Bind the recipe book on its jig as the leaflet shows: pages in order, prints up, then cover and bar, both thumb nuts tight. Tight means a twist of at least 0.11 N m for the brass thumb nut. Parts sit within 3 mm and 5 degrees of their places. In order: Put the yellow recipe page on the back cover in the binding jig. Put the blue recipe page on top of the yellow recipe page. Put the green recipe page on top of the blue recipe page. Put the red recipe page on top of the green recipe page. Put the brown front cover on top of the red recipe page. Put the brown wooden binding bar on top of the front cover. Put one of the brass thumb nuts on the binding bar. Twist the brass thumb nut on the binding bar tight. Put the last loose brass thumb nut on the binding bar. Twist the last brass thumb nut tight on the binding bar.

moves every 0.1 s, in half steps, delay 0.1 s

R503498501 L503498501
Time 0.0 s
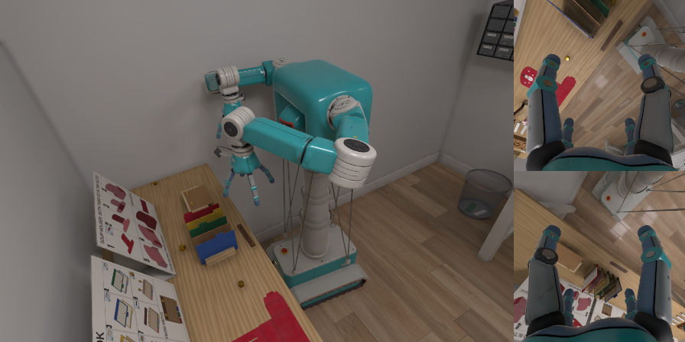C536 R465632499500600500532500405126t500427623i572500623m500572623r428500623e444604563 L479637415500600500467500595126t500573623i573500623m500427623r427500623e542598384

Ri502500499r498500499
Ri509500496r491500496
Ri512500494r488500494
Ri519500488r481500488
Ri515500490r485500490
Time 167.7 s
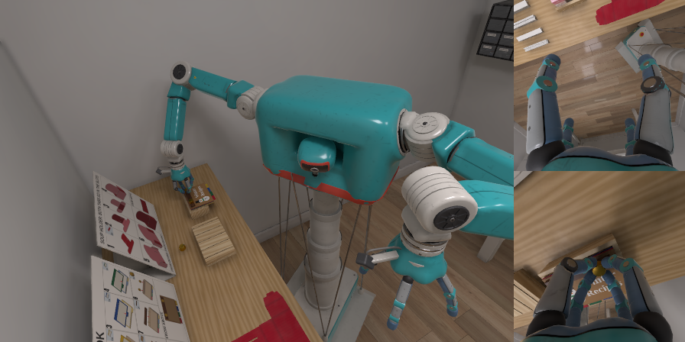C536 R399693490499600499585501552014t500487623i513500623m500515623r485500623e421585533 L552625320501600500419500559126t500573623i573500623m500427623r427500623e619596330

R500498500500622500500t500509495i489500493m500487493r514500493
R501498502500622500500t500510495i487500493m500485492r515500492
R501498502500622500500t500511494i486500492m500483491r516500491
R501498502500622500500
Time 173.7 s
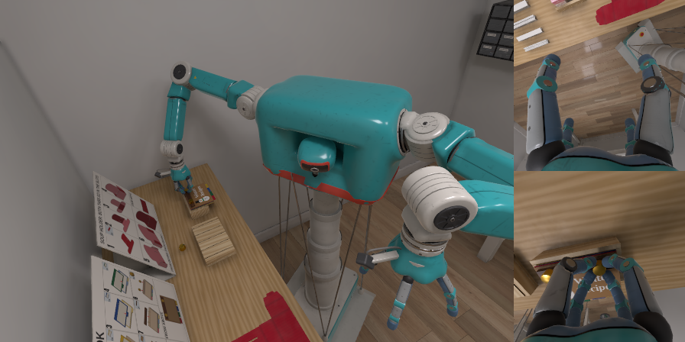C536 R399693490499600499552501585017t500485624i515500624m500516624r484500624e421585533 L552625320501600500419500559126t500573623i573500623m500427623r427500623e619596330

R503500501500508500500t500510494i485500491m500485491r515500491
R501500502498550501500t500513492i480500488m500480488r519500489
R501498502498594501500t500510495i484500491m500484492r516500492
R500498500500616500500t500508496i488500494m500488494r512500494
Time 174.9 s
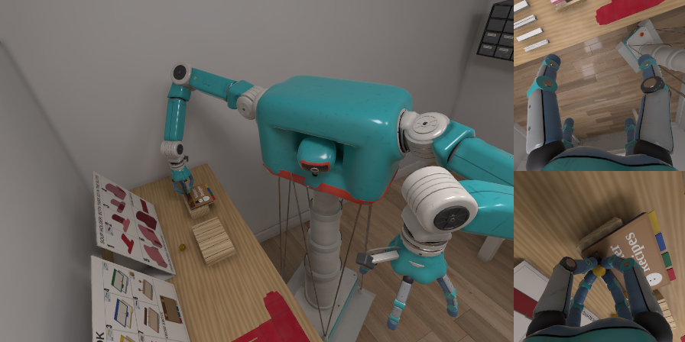C536 R399694490499600499542500409014t500487622i513500622m500514622r486500622e421586533 L552625320501600500419500559126t500573623i573500623m500427623r427500623e619596330

R500498500500620500500
R500498500500622500500
R500498500500622500500
R501498502500622500500
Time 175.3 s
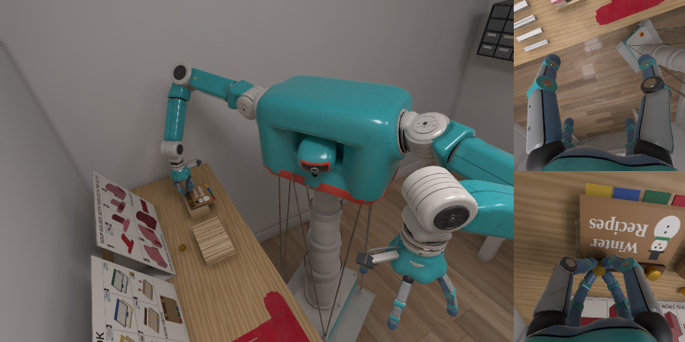C536 R399694490499600499456499410013t500487622i513500622m500514622r486500622e421586533 L552625320501600500419500559126t500573623i573500623m500427623r427500623e619596330

R501498502500622500500
R501498502501622502500
R500498500501622502500t500510495i485500492m500486493r514500493
R501498502498622501500t500508496i488500494m500489494r511500494
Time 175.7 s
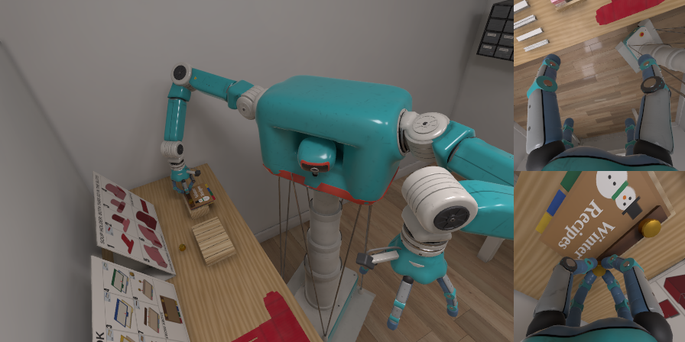C536 R399694490498600500402498479013t500487622i513500622m500514622r486500622e421586533 L552625320501600500419500559126t500573623i573500623m500427623r427500623e619596330

R501498502498622501500
R501498502500622500500
R501498502500622500500
R501498502500622500500t500509495i486500492m500486493r513500493
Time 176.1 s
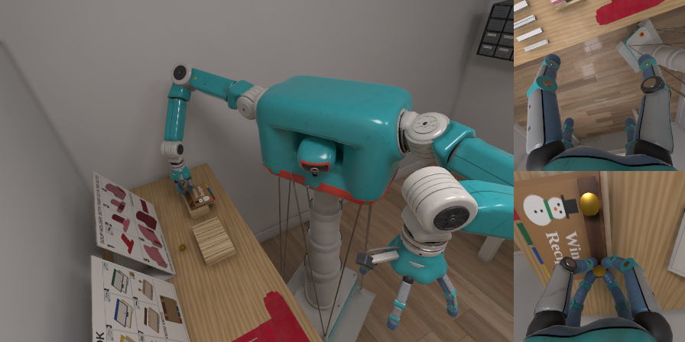C536 R399694490499600499423499563014t500487622i513500622m500514622r486500622e421586533 L552625320501600500419500559126t500573623i573500623m500427623r427500623e619596330

R500498500498622501500t500510494i484500491m500485492r515500492
R498496501498622501500t500511494i482500490m500483491r517500491
R498496501500614500500
R498498501500572500500
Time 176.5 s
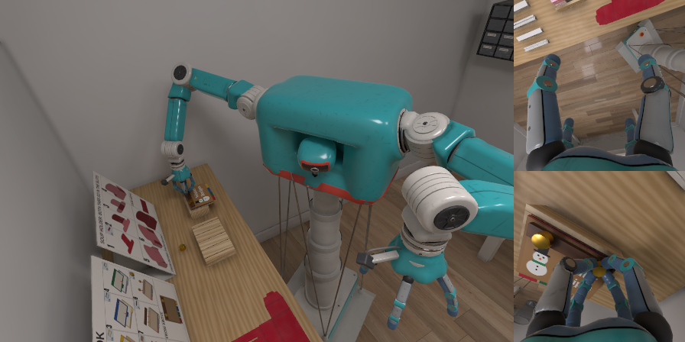C536 R399694490499600499499501600013t500487622i513500622m500514622r486500622e421586533 L552625320501600500419500559126t500573623i573500623m500427623r427500623e619596330

R500496500500528500500
R501498502500496500500
hold
hold
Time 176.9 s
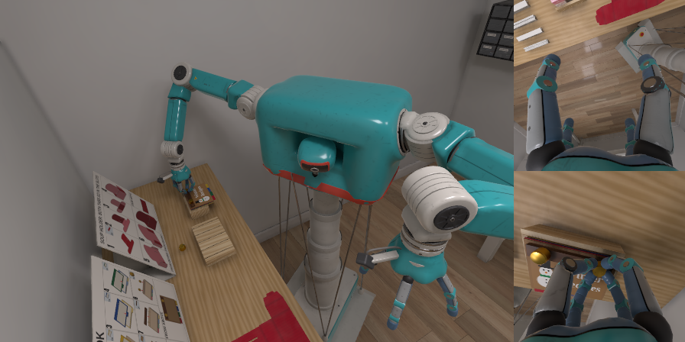C536 R399694490499600499506501600013t500487622i513500622m500514622r486500622e421586533 L552625320501600500419500559126t500573623i573500623m500427623r427500623e619596330

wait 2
Rt500509496i485500492m500486493r514500493
Rt500507497i488500494m500489495r511500495
hold
Rt500505498i491500496m500491496r509500496
Rt500502499i497500499m500497499r503500499
Rt500499500i501500500m500501500r499500500
Rt500498500i502500500m500502500r498500500
Rt500497500i503500500m500503500r497500500
Rt500496500i504500500m500504500r496500500
R500498500t500493500i507500500m500507500r494500500
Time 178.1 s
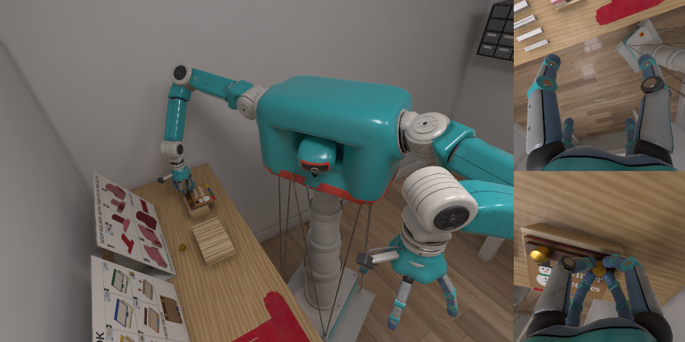C536 R399694490499600499506501600019t500484622i516500623m500517622r482500623e421586533 L552625320501600500419500559126t500573623i573500623m500427623r427500623e619596330

Rt500492500m500508500
Rt500492501m500506501
Rt500494501m500502501
R500494500t500498501
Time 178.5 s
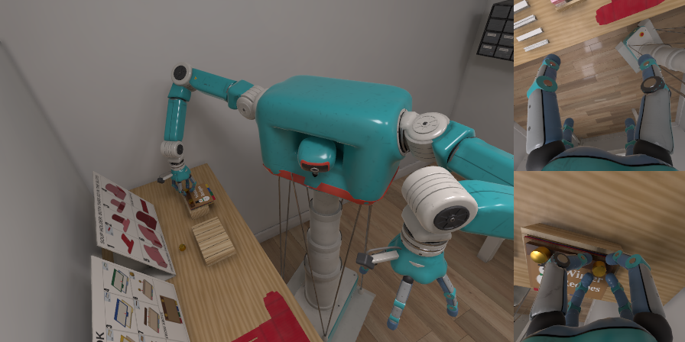C536 R399694490499600499506501600034t500475623i522500623m500523623r478500623e421586533 L552625320501600500419500559126t500573623i573500623m500427623r427500623e619596330

R501478502t500502500
R500460500
R500450500
R502452499t500501500
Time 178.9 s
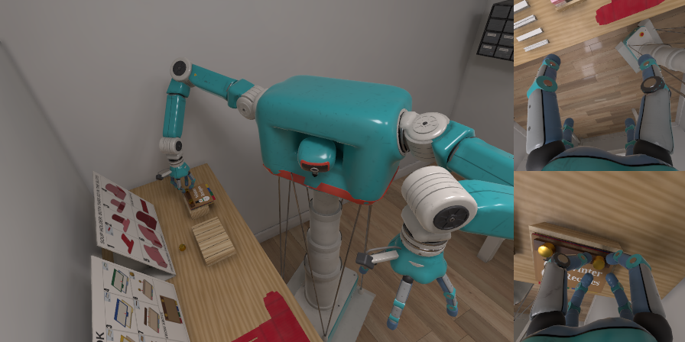C536 R399687490499600499506501600033t500477623i522500623m500523623r478500623e422578532 L552625320501600500419500559126t500573623i573500623m500427623r427500623e619596330

R501470502
R501488502
hold
hold
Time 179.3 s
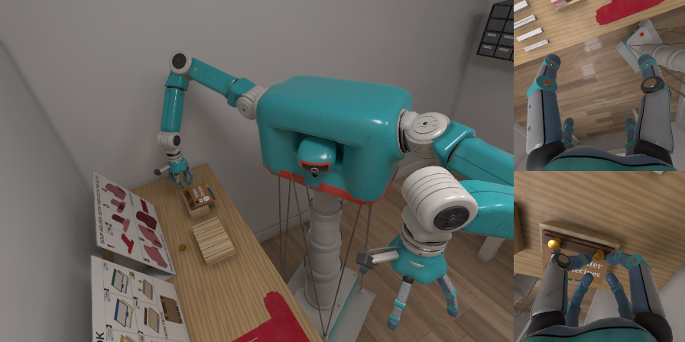C536 R399684490499600499506501600032t500477623i522500623m500523623r478500623e423574530 L552625320501600500419500559126t500573623i573500623m500427623r427500623e619596330

R500504500500474500500i499500500m500499500
R500512500500446500500t500501500i500500501
R501518502500426500500i500500501
R501520502500416500500i501500500
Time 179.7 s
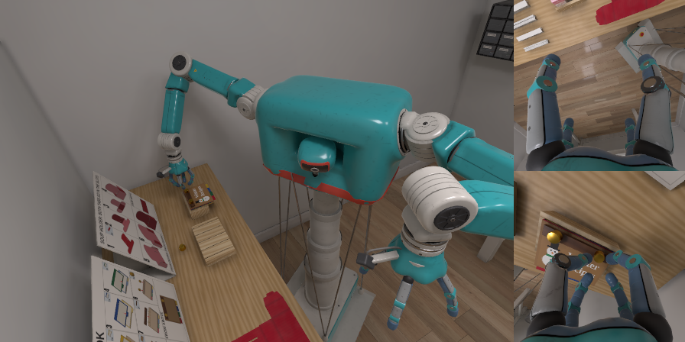C536 R399686490499600499473500596031t500478623i522500624m500522623r478500623e423577531 L552625320501600500419500559126t500573623i573500623m500427623r427500623e619596330

R501520502500418500500i500500499
R501520502500426500500
R501522502500450500500
R501522502500474500500t500504500i496500500m500496500r503500500
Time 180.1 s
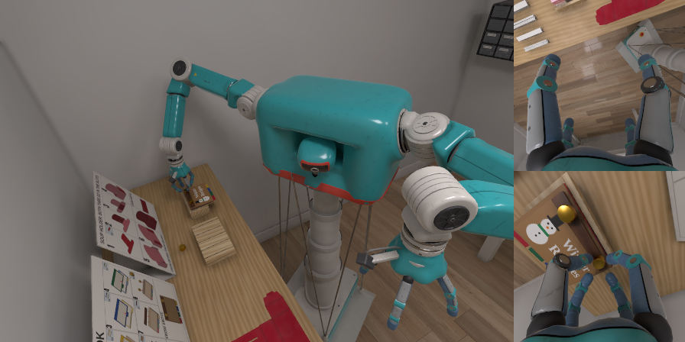C536 R399691490499600499429500570031t500478623i522500623m500522623r478500623e422583533 L552625320500600500419500559126t500573623i573500623m500427623r427500623e619596330

R500514500500490500500m500495500r504500500
R500506500t500505500i496500500m500495500
Rt500505500i496500500m500495500r504500500
R501500502t500504500i496500500m500495500r504500500
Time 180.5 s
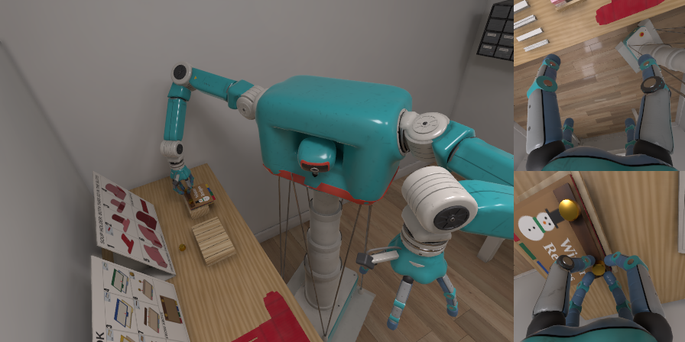C536 R399694490499600499426500567020t500484623i518500623m500517623r481500623e421586533 L552625320501600500419500559126t500573623i573500623m500427623r427500623e619596330

Rt500505500i496500500m500495500r504500500
R501498502t500499500i495500500m500494500r504500500
Ri495500500m500499499r502500500
R501500502500506500500i497500500r499500500
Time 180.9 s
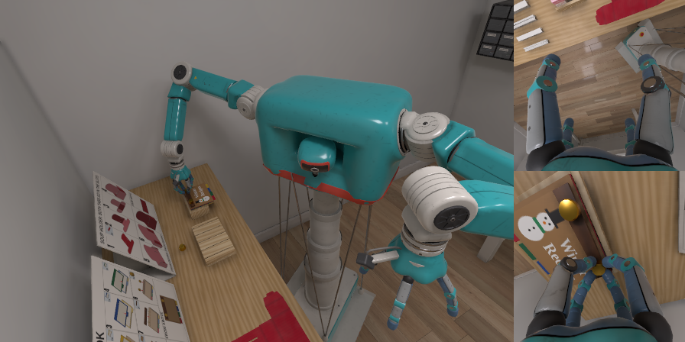C536 R399694490499600499426500567017t500484624i514500624m500514624r484500623e421586533 L552625320501600500419500559126t500573623i573500623m500427623r427500623e619596330

R501500502500512500500t500508497i492500496m500490495r508500496
R501500502500522500500t500513494i486500491m500482491r516500492
R501498502500532500500i486500491
R501498502500538500500t500512494i485500491m500483491r515500492
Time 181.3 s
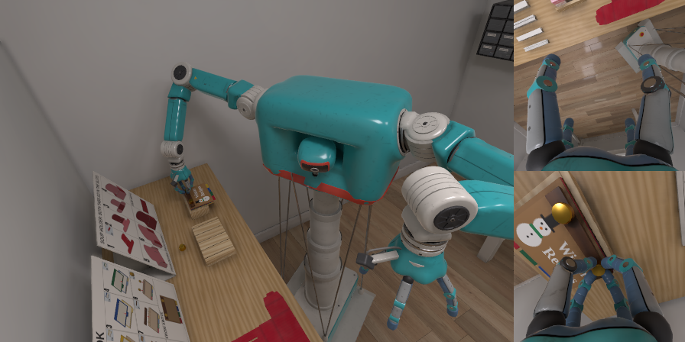C536 R399694490499600499437500578013t500486623i513500623m500513623r486500622e421586533 L552625320501600500419500559126t500573623i573500623m500427623r427500623e619596330

R500498500500538500500t500513494i483500491m500481490r517500491
R500498500500536500500t500514492i482500489m500479488r519500489
R500498500500532500500t500515492i481500488m500478487
R500498500500520500500r520500488
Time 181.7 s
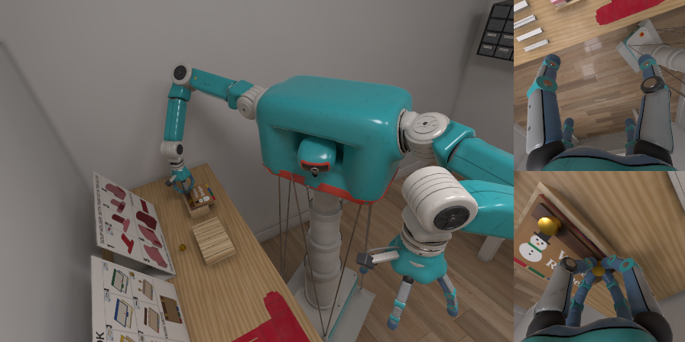C536 R399694490499600499459500591013t500486623i512500622m500513623r486500623e421586533 L552625320500600500419500559126t500573623i573500623m500427623r427500623e619596330

R500498500500494500500
R500498500500488500500
hold
hold
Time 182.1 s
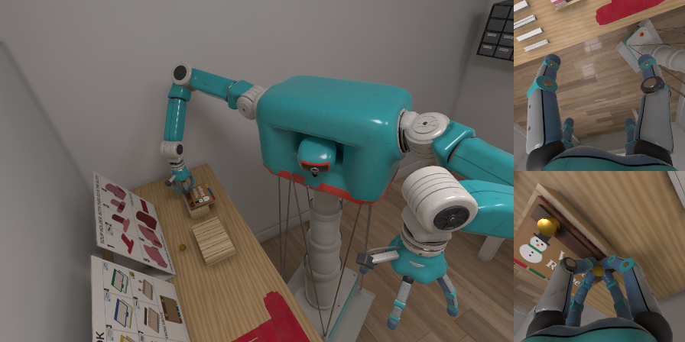C536 R399694490499600500456500590015t500485623i513500623m500513623r484500623e421586533 L552625320500600500419500559126t500573623i573500623m500427623r427500623e619596330

hold
Rt500510495i488500493m500485492r513500493
Rt500502499i497500499m500496499r503500499
Rt500499500i501500500m500501500r499500500
Rt500498500i502500500m500502500r498500500
Rt500497500i503500500m500504500r497500500
Rt500495500i506500500m500507500r495500500
Rt500492500i508500500m500510500r493500500
R501498502t500491500m500510500r495500500
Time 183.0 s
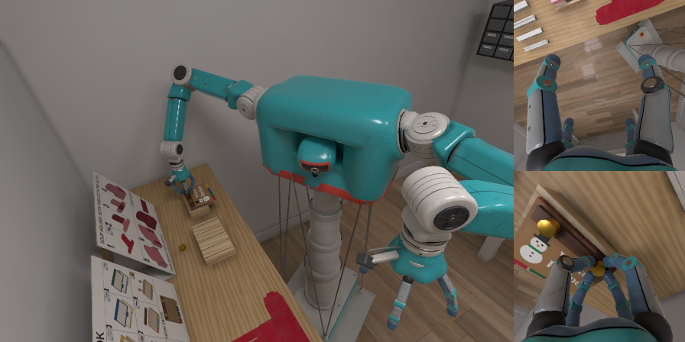C536 R399694490499600499456500590025t500480623i518500623m500519623r479500623e421586533 L552625320501600500419500559126t500573623i573500623m500427623r427500623e619596330

Rt500493500m500505500
Rm500501500
R501498502t500501500
hold
Rt500503500i501500500e504508507
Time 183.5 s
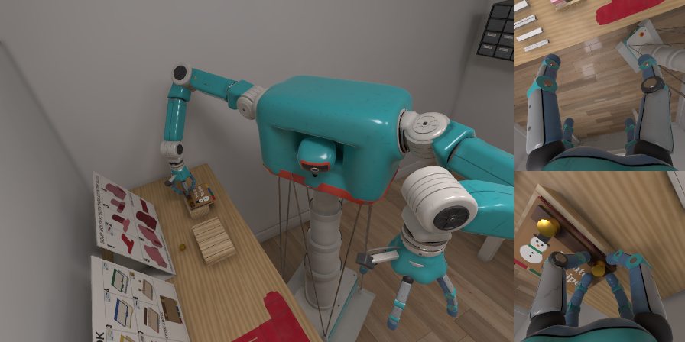C536 R399694490499600499456500590035t500475623i522500623m500524623r477500623e421586533 L552625320501600500419500559126t500573623i573500623m500427623r427500623e619596330

Re507514514
Re507516517
Re507520517
Re510524519
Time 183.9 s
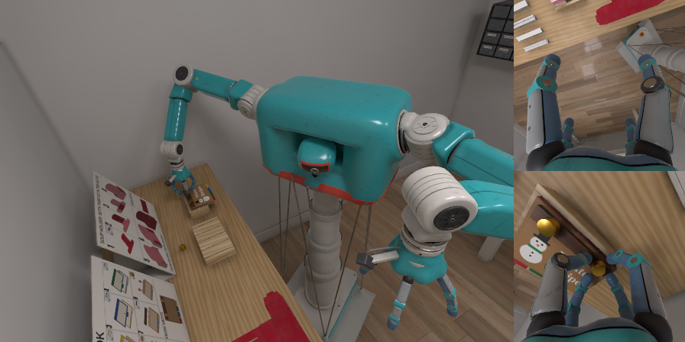C536 R399694490499600500456500590033t500477623i523500623m500523623r477500623e423589537 L552625320500600500419500559126t500573623i573500623m500427623r427500623e619595330

Re513530525
Re514532527
Re520546533
Re521552532
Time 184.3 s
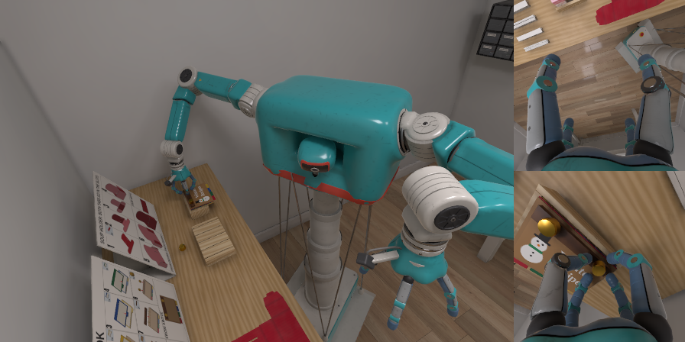C536 R399694490500600500456500590033t500477623i523500623m500523623r477500623e426597542 L552625320501600500419500559126t500573623i573500623m500427623r427500623e619595330

R500496500e524552533
R498482501e523538526
R501464502e514504518
R506446499
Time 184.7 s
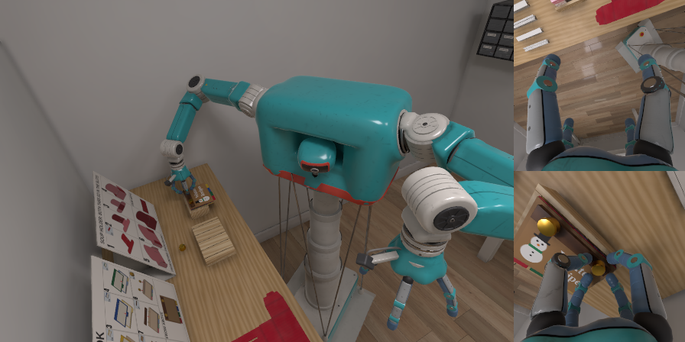C536 R399691490500600499456501590033t500477623i523500623m500523623r477500623e430603547 L552625320501600500419500559126t500573623i573500623m500427623r427500623e619596330

R516438496
R533434489
R553436485e523496522
R565440482e528520524
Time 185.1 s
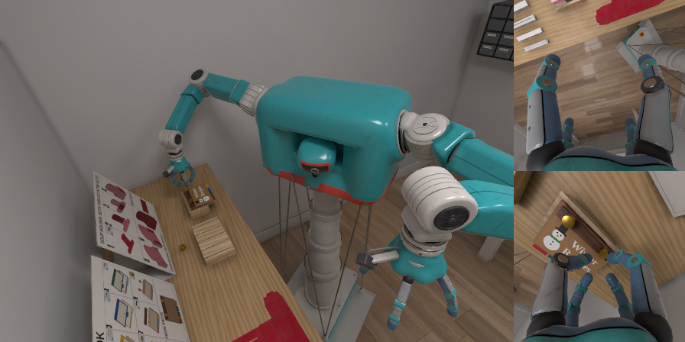C536 R404679489500600499456500590033t500477623i523500623m500523623r477500623e434599551 L552625320501600500419500559126t500573623i573500623m500427623r427500623e619596330

R569440481
R570440479e512492510
R570442479500500500500e506480506
R563450482e501490497
